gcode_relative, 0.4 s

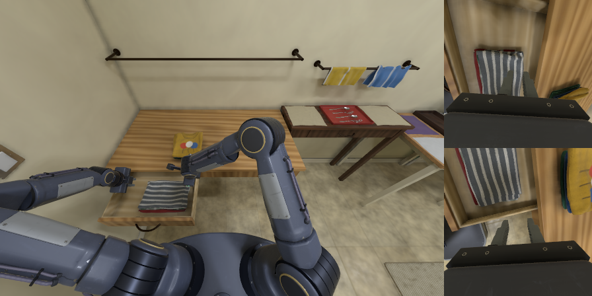R 438 162 918, 31 17 -93, 95 -9 30, 37. L 419 462 908, 39 3 -92, 92 -2 39, 19. Base. Head 0 49. Camera 51 3 1597, 66 0 -75, 0 -100 0

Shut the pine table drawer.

T1 G91 G1 X-25.6 Y-42.1 Z21.2 A0.1 B0.4 C-1.5 S37.3
T2 G91 G1 X-35.1 Y-4.6 Z16.3 A-3.3 B-1.9 C0.1 S15.8
